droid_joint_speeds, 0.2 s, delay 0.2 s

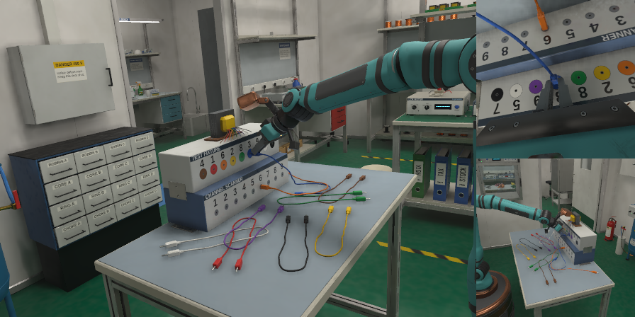R joints 13 -1 107 30 32 -40, 781 -108 175, 73 10 -67, -13 99 0, 12. Camera -41 804 481, 68 -68 -26, -72 -69 -9

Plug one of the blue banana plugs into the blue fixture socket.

[-0.01, 0.03, -0.03, -0.01, 0.00, 0.02, 1.00]
